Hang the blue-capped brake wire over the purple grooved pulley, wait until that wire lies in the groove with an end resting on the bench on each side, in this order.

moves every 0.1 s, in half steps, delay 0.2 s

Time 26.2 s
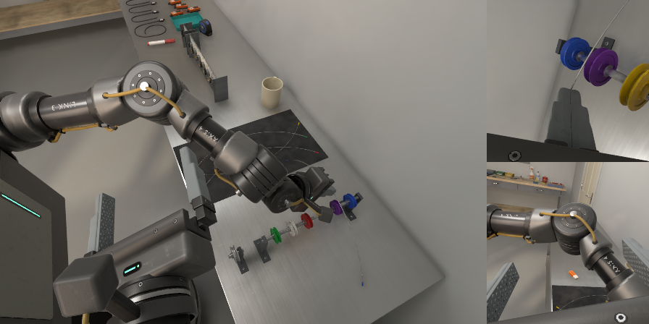C555 R471565290471510595587461531110e516610206 L559642326577557530451582470000e461578341

hold
hold
hold
hold
L500506500
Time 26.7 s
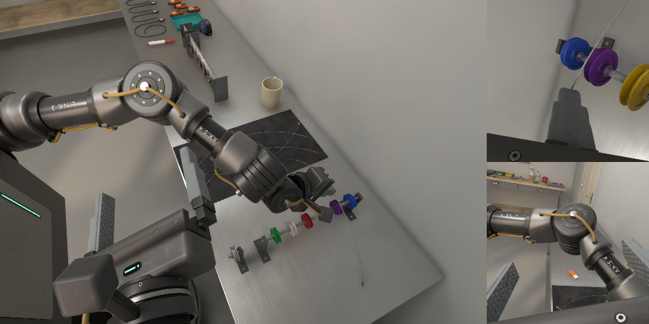C555 R471565290471510595587461531110e516610206 L559642326577557530451582470000e461578341

L499510498
L501514497
L500514496
L498514497
L498514497500500500516e501518506
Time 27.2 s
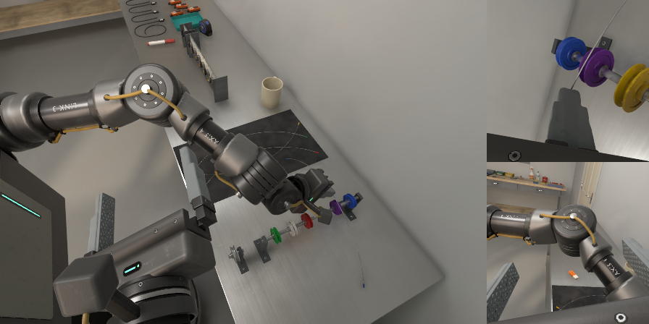C555 R471565290471510595587461531110e516610206 L559645326577557530451582470000e461579340

hold
hold
hold
hold
hold
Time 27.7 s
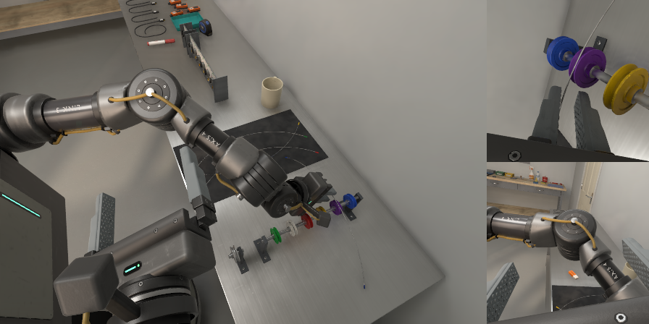C555 R471565290471510595587461531110e516610206 L559647326577557530451582470016e462582341

hold
L483486494500500500505
L464472486499502498525
L447452478494510497500
L443442474489518493540
L444434473485524490500
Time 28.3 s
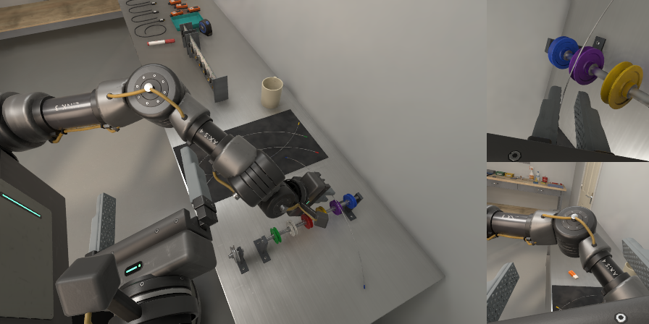C555 R471565290471510595587461531110e516610206 L555643324577557529451582470027e460576345

L451440473482526490521
L462450478484524493500
L474464483490520494500
L485480490494512497500
hold
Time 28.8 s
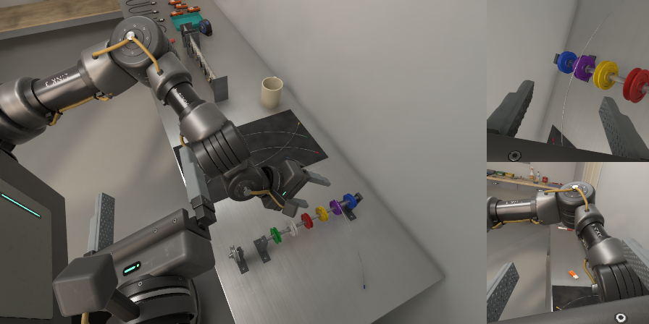C555 R471565290471510595587461531110e516610206 L544630318584553507451582470070e453566362

hold
hold
hold
hold
hold
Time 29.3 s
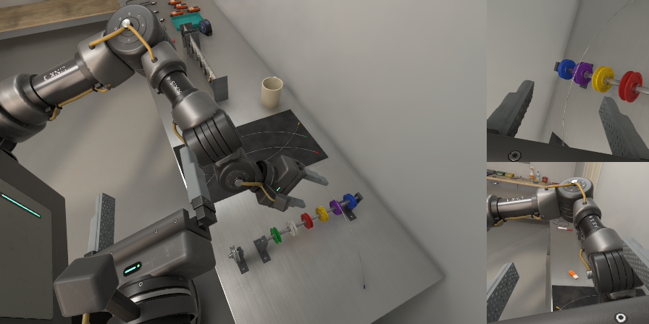C555 R471565290471510595587461531110e516610206 L543628317585552503451582470070e453565364

hold
hold
hold
hold
hold
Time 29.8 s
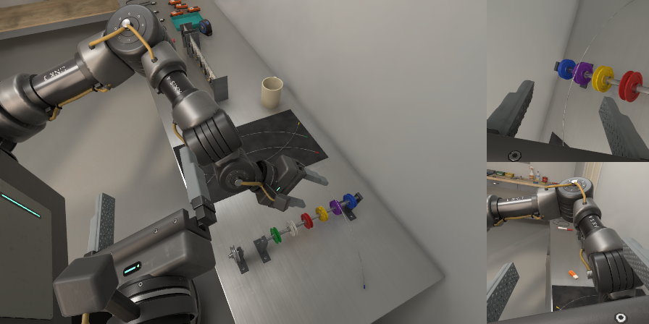C555 R471565290471510595587461531110e516610206 L542628317585552503451582470070e453565364

hold
hold
hold
hold
hold
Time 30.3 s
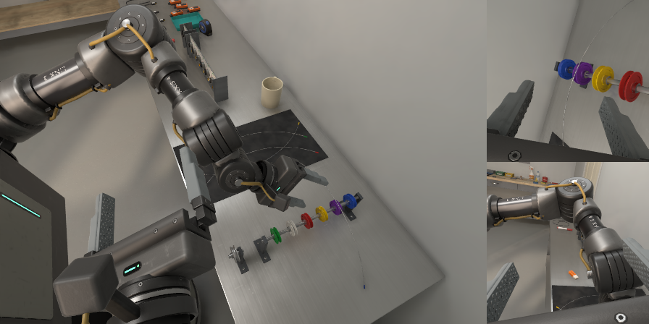C555 R471565290471510595587461531110e516610206 L542628317585552503451582470070e453565364

hold
hold
hold
hold
hold
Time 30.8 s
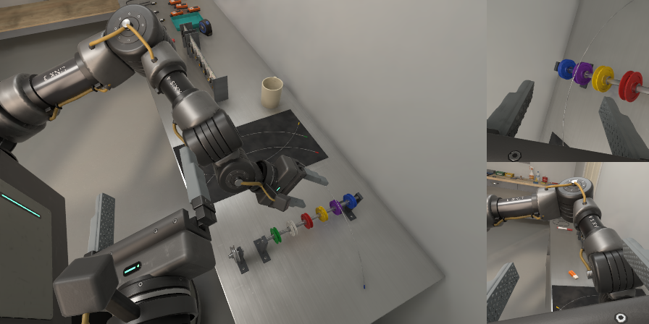C555 R471565290471510595587461531110e516610206 L542628317585552503451582470070e453565364

hold
hold
hold
hold
hold
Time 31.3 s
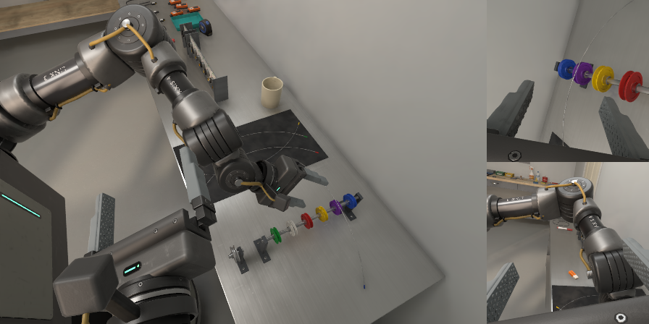C555 R471565290471510595587461531110e516610206 L542628317585552503451582470070e453565364

hold
hold
hold
hold
hold
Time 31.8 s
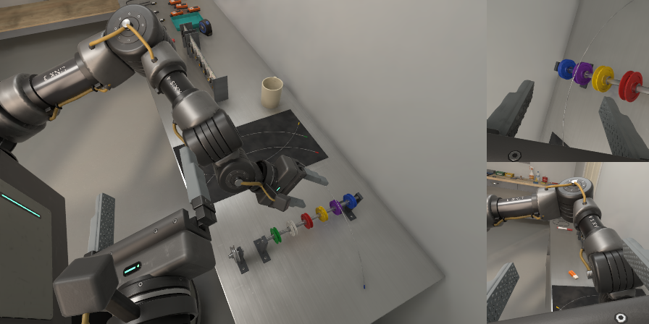C555 R471565290471510595587461531110e516610206 L542628317585552503451582470070e453565364

done
